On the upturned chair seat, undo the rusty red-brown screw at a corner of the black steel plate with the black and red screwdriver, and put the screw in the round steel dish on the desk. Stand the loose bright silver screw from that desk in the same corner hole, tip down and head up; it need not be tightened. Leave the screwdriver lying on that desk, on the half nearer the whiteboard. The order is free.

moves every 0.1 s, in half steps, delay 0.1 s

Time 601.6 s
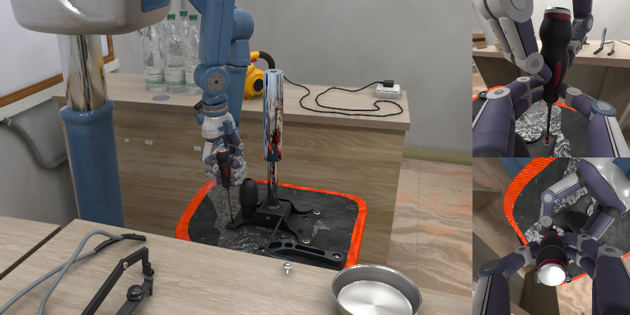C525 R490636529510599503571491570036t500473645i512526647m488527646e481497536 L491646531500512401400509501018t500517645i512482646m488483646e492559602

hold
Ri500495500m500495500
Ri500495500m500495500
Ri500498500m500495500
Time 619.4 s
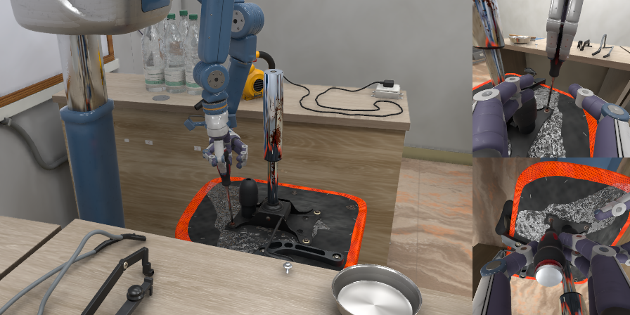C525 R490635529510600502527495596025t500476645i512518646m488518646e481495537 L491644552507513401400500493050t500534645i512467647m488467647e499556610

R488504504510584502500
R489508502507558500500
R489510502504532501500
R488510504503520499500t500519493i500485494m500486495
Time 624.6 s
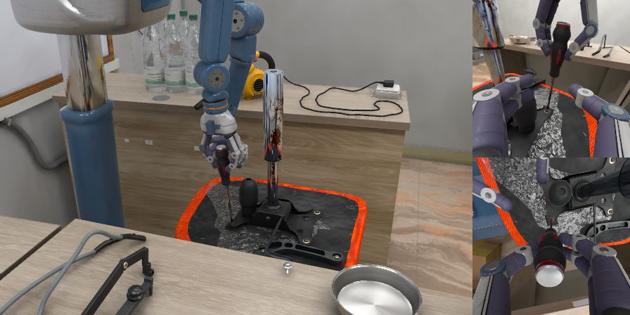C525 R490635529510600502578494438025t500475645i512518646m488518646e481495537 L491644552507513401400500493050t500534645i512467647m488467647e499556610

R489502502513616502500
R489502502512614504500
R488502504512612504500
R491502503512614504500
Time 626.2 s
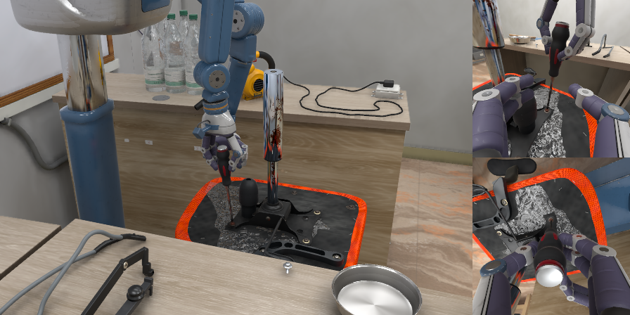C525 R490634529510599503433504574025t500476645i512518646m488518646e481495536 L491644552507513401400500493050t500534645i512467647m488467647e499556610

R489502502512616504500
R489502502513616502500
R486502503512614501500
R486502503512616504500
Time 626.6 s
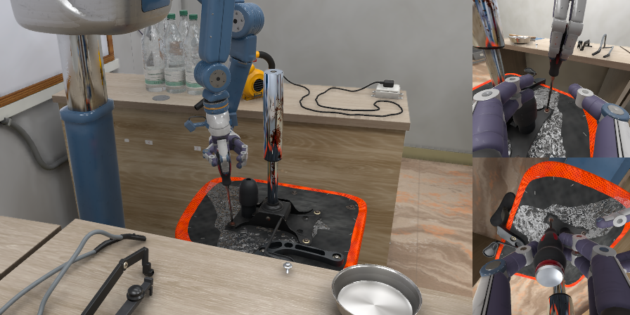C525 R490634529510599503498497600025t500476645i512518646m488518646e481495536 L491644552507513401400500493050t500534645i512467647m488467647e499556610

R488502504512610504500
R491504503510586502500
R489506502507558500500
R490510500504534501500
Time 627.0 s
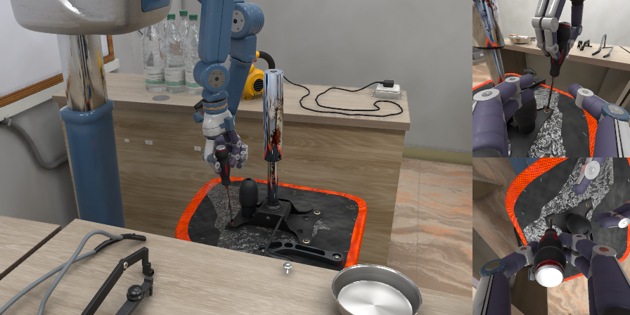C525 R490635529510599503569491571025t500476645i512518646m488518646e481495536 L491644552507513401400500493050t500534645i512467647m488467647e499556610

R489510502503520499500
R491508503
R488504504502502501500
hold
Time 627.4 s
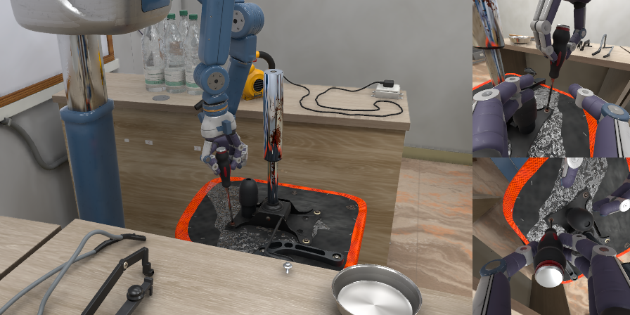C525 R490636529510599502578490562025t500476645i512518646m488518646e481496536 L491644552507513401400500493050t500534645i512467647m488467647e499556610

hold
hold
R488504504501496498500
R488506504498478499500
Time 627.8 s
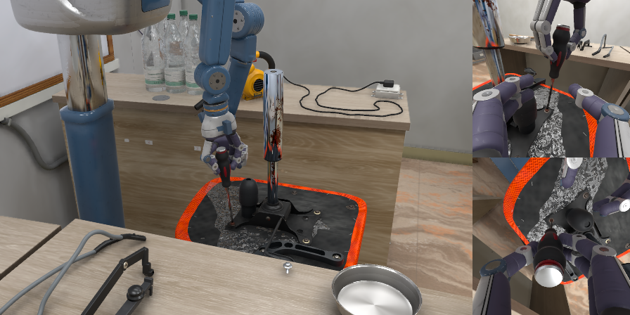C525 R490636529510599503578491562025t500476645i512518646m488518646e481496536 L491644552507513401400500493050t500534645i512467647m488467647e499556610

R489506502497452498500
R491506503492422497500
R489506502491398496500
R489506502490386498500
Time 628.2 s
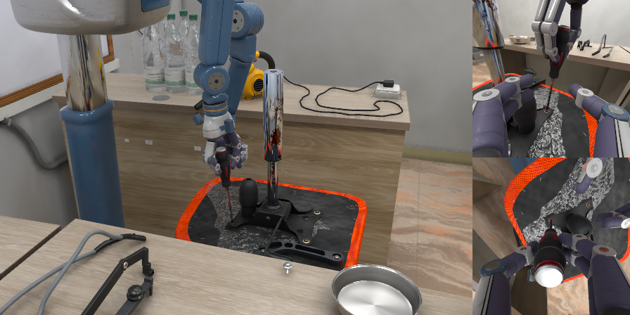C525 R490636529510599502547493588025t500476645i512518646m488518646e481496536 L491643552507513401400500493050t500534645i512467647m488467647e499556610

R491506503490384498500
R491506503488382496500
R491506503489384495500
R489506502491382496500
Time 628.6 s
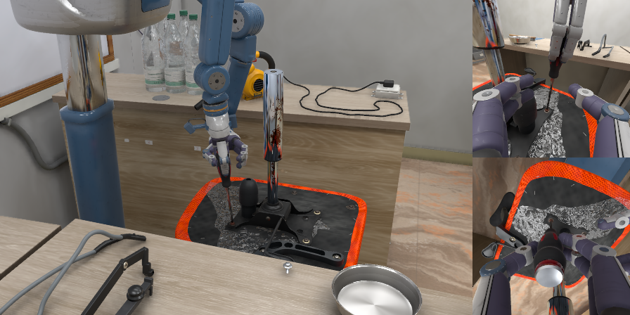C525 R490636529510599502468501595025t500476645i512518646m488518646e481496536 L491644552507513401400500493050t500534645i512467647m488467647e499556610

R489506502490382498500
R489506502488384496500
R491506503488382496500
R491506503490382498500
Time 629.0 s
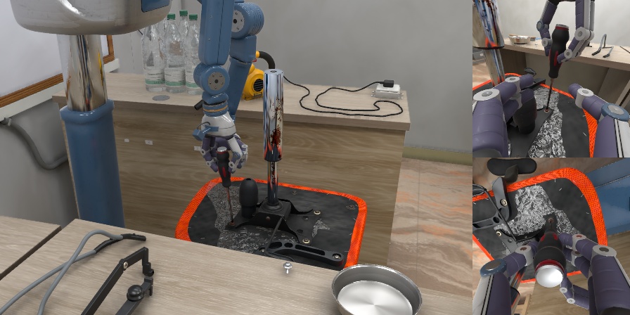C525 R490636529510599502409508541025t500476645i512518646m488518646e481496536 L491644552507513401400500493050t500534645i512467647m488467647e499556610

R491506503490382498500
R489506502491382496500
R489508502491384496500
R489508502488382496500
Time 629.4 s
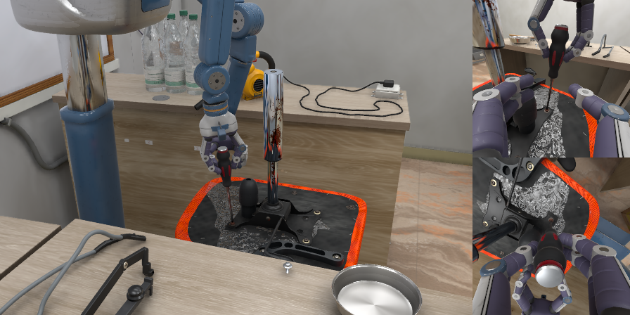C525 R490636529510599503409510460025t500476645i512518646m488518646e481496535 L491644552507513401400500493050t500534645i512467647m488467647e499556610

R489506502488382496500
R491506503488380496500
R491506503490382498500
R491506503490384498500
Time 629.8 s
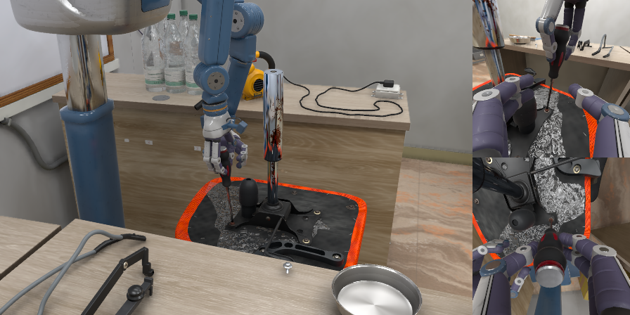C525 R490636529510599502459506409025t500476645i512518646m488518646e481496536 L491643552507513401400500493050t500534645i512467647m488467647e499556610

R489506502491384496500
R489506502491382496500
R489506502488380496500
R491506503488380496500
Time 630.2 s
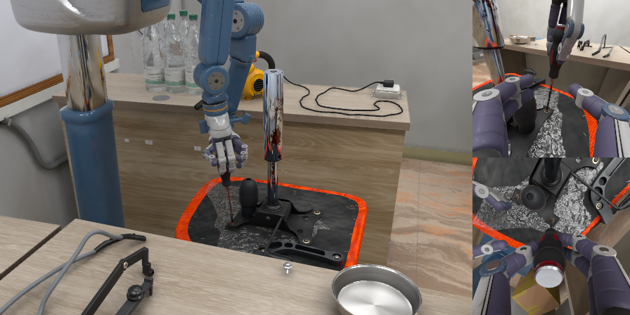C525 R490636529510599503538499407025t500476645i512518646m488518646e481496536 L491643552507513401400500493050t500534645i512467647m488467647e499556610

R491506503490382498500
R491506503491384496500
R489506502491386496500
R489508502492410497500
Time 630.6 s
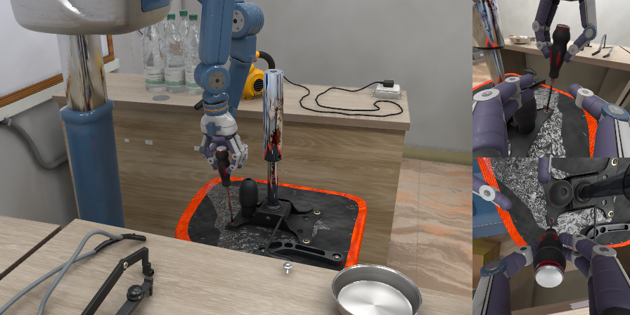C525 R490635529510599503596491475025t500476645i512518646m488518646e481496536 L491643552507513401400500493050t500534645i512467647m488467647e499556610

R489506502494436498500
R489506502498464499500
hold
hold
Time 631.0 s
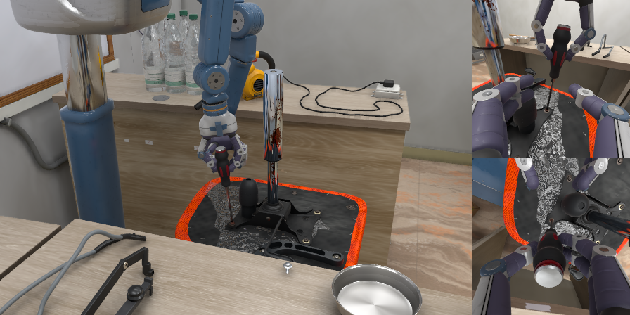C525 R490635529510599503599490514025t500476645i512518646m488518646e481496536 L491643552507513401400500493050t500534645i512467647m488467647e499556610

R491506503500500500500
hold
hold
R489498502501506498500
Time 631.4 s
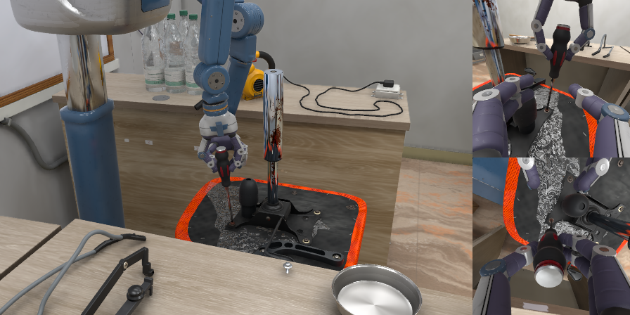C525 R490635529510599503598490515025t500476645i512518646m488518646e481496536 L491643552507513401400500493050t500534645i512467647m488467647e499556610

R487496501503512499500
R489496502504524501500
R489498502504540501500
R489498502508568503500
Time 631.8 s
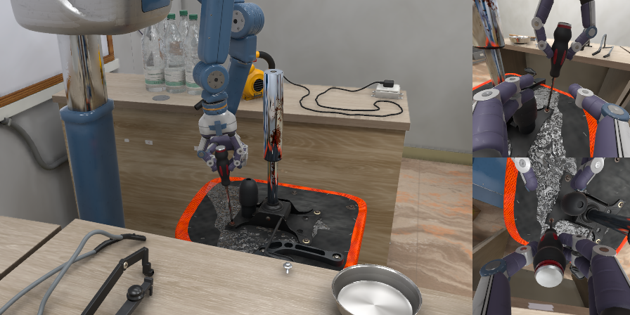C525 R490635529510599503599490505025t500476645i512518646m488518646e481495536 L491644552507513401400500493050t500534645i512467647m488467647e499556610

R488500504510596502500
R491502503512612504500
R489504502512614504500
R490502500512616504500
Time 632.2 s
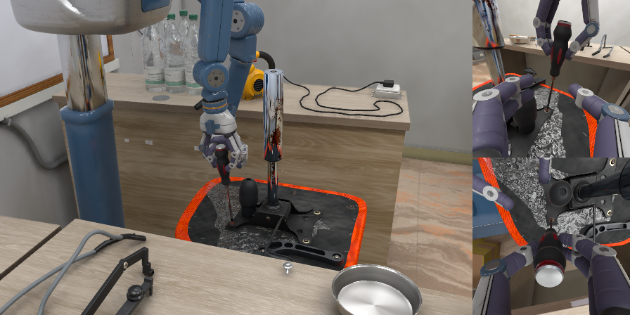C525 R490634529510599503579494439025t500476645i512518646m488518646e481495537 L491644552507513401400500493050t500534645i512467647m488467647e499556610

R489502502513616502500
R488502504513614502500
R488502504512616504500
R489502502512616504500
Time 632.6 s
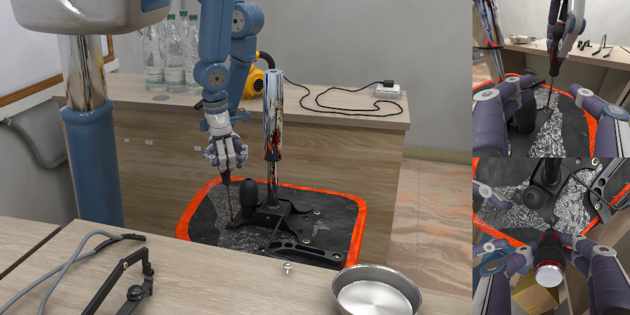C525 R490634529510599503509502400025t500476645i512518646m488518646e480495536 L491644552507513401400500493050t500534645i512467647m488467647e499556610

R489502502512616504500
R488504504512614504500
R489504502510614502500
R489502502510612502500
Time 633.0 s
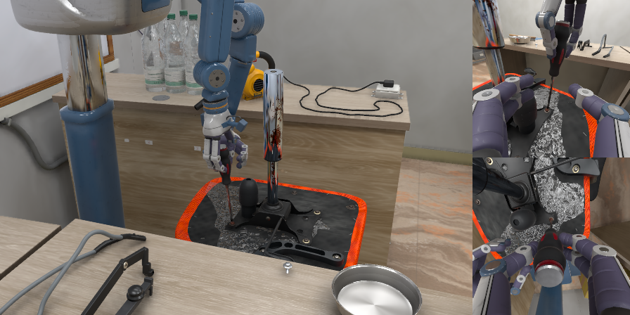C525 R490634529510600503432508427025t500476645i512518646m488518646e481495537 L491644552507513401400500493050t500534645i512467647m488467647e499556610

R488502504513612502500
R489502502513616502500
R487502501512614504500
R489502502512614504500
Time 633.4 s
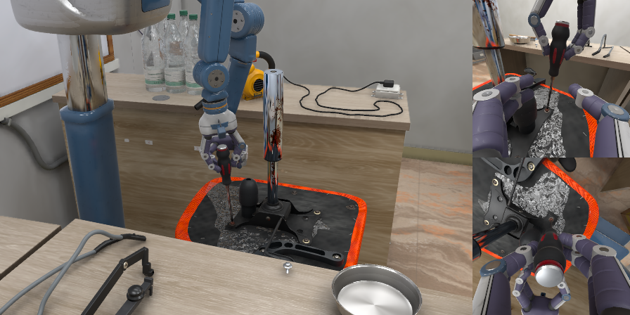C525 R490634529510599503401510500025t500476645i512518646m488518646e481495536 L491644552507513401400500493050t500534645i512467647m488467647e499556610

R491502503512614504500
R489502502512616504500
R489502502512616504500
R488502504513616502500
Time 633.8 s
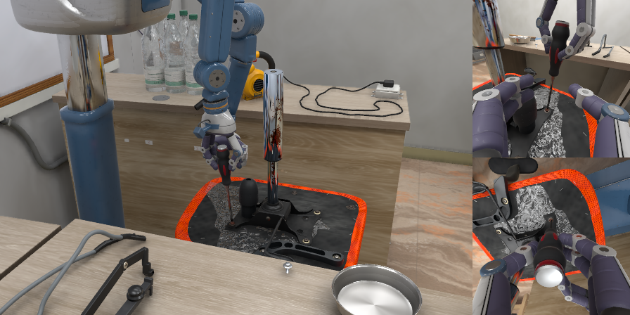C525 R490634529510600502424506565025t500476645i512518646m488518646e481495537 L491644552507513401400500493050t500534645i512467647m488467647e499556610

R488502504513614502500
R486502503512616504500
R487502501512612504500
R489504502512614504500
